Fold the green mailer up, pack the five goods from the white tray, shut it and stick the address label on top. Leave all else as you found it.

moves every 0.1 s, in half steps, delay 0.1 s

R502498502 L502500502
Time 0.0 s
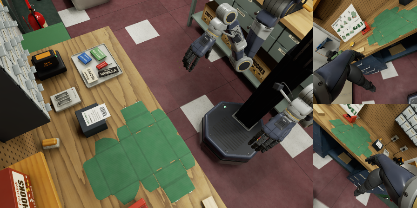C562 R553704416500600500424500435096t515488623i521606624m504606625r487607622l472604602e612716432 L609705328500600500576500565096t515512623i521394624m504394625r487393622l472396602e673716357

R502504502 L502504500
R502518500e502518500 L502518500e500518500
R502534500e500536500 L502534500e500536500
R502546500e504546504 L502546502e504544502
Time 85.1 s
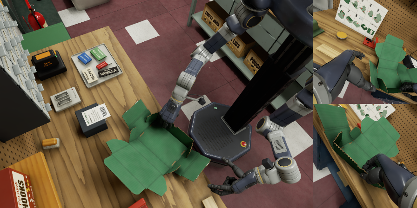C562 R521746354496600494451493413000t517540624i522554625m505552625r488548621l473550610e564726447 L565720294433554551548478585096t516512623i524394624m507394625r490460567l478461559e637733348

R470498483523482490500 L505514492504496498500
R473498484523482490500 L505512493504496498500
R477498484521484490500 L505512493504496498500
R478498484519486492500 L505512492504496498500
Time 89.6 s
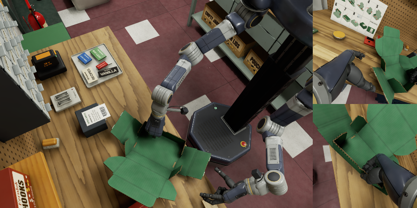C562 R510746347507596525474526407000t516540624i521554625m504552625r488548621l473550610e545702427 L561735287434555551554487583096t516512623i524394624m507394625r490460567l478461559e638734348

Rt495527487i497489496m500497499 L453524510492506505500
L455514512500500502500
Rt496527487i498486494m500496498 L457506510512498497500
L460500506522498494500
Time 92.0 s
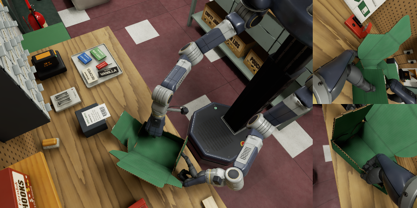C562 R510746347507596526474527407000t516540624i522554626m504552625r488548621l473550610e545702427 L526737304429517568555453569096t515511622i523395624m507394625r490460567l478461559e626730349

Rt495527487m500497499 L506498528494492505500i500501501
L504500524493492507500
L502504518489496509500t499500500i501501500
L497508512487498509500
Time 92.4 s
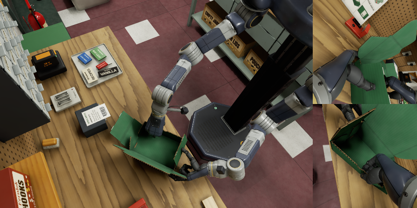C562 R510746347507596526474527407000t516540624i522554625m503552625r488548621l473550610e545702427 L528736309424517563553459574096t517507623i524394624m507394625r490460567l478461559e632733355

L495510510485498511500t497500500
L495512510485498511500i500501500
L493512511485498511500t495498500i499504501
L491514511487498511500i499506502
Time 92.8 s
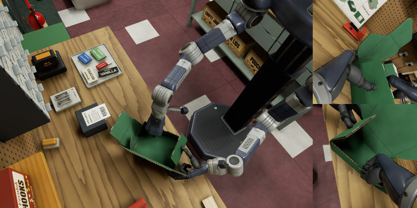C562 R510746347507596526474527407000t516540624i522554625m503552625r488548621l473550610e545702427 L527737310422516560554469578096t519509623i524395624m507394625r490460567l478461559e635734357

L491514511489498511500t493497500i499507502
L491516507491498511500t492497500i499506502
L494516505491500511500t490498500i499505501
L498516502491504511500i500503501
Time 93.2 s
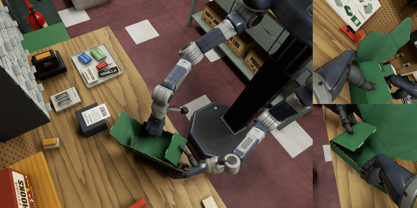C562 R510746347507596526474527407000t516540624i522554625m503552625r488548621l473550610e545702426 L525739311420513558555481581096t520508623i523402626m507394625r490460567l478461559e637735358

L498516500491506511500t489498500
L496516500493504509500t487498500r500499500
L498514502495502507500t486497500i499500500
L498512504496502502500t484497499i500493498
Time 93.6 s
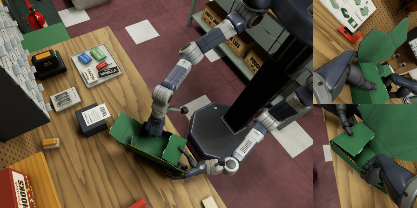C562 R510746347507596526474527407000t515540624i522554625m503552625r488548621l473550610e545702426 L525740311420510559558488581095t522509623i523404627m507394625r490460566l478461559e636735358

Lt483497499i501491498
Lt482497499i501491498
Lt482497499
Lt481497498
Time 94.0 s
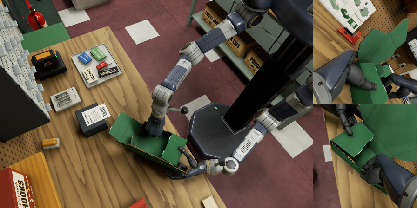C562 R510746347507596526474527407000t515540624i522554625m503552625r488548621l473550610e545702426 L525740311420510559558489581096t521509623i524395625m507394625r490460566l478461559e636735358

Lt480496498
Lr499500501
Lt479496498
hold
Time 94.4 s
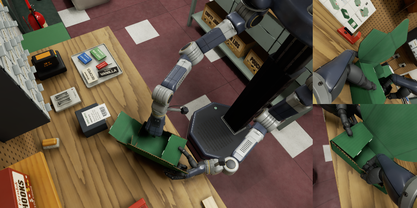C562 R510746347507596526474527407000t516540624i522554625m503552625r488548621l473550610e545702426 L525740311419510558557489581096t519509623i524395625m507394625r490460566l478461559e636735358

hold
Lt483498498
Lr500499501
Rt496515494i499491497m500498500 L501510506t484498498
R502500500t500501500i500499500m500499500r500499500 L503510508496502500500t485499498
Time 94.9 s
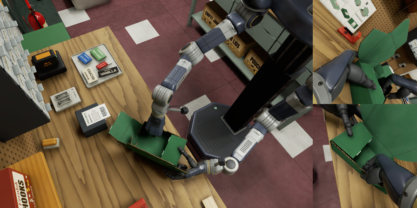C562 R510746347507596526474527407000t516540624i522554625m503552625r488548621l473550610e545702426 L525740311419510558557489581096t519508624i524395625m507394625r490460566l478461559e636735358

R502498500t500499500i500501500m500501500r500502500l500502500 L507510509496498500500t486500498
R502496500t500498500i500503500m500503500r500503500l500503500 L509512511t490501498
R502482500t499498499i500505500m500505500r500505500l500504500 L509512513496498502500
R501458494t499495499i500507500m500509500r500510500l499509500 Lt489503497r500501499
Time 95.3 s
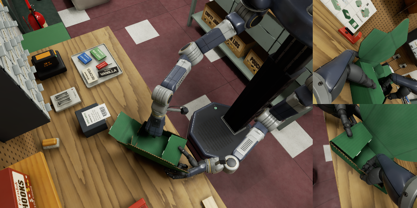C562 R510746347507596526474527407004t516536625i522556626m503554625r488550621l473552609e545702426 L526741312418509557556489582096t521506624i524395625m507394625r490459567l478461559e638735359

R503442488498502500500t499495499m500508500r500508500l500510500 Lt490504498i500498499
R508440479494502499500t500496499r500509501 Lt492505498r501501499
R513452467486504499500t500499499m501502500l500506500
R520478454476508500500t500501500i499501500
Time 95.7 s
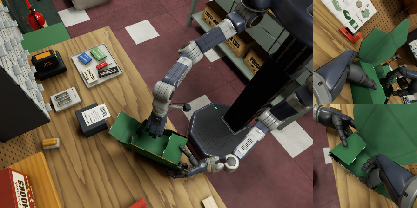C562 R511735343508597523473524407017t515529624i522562626m503562625r488561621l473562609e544698424 L526741312418509556555490583096t522509623i523396625m507394625r490460566l478461559e639736360

R524498448468512499500 L502506504
R525504446466514499500t500502501 Li501496499r499500500
R525504444466512499500
R527506443466510499500e522530504
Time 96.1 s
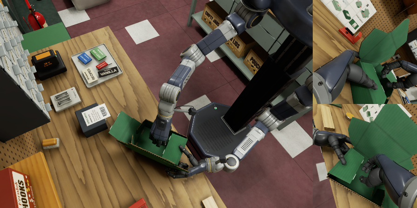C562 R516734331510600499465503406017t515531624i521563626m504562625r488562622l472565609e547703424 L526741312418509556555490583096t522509623i524395624m507394625r490460566l478461559e640736360

R522512454470510497500 Lt491503498i499500500
R516522473480506496500 Li500501500
R509532489489502493500
R506538497493500491500 Lt491503498
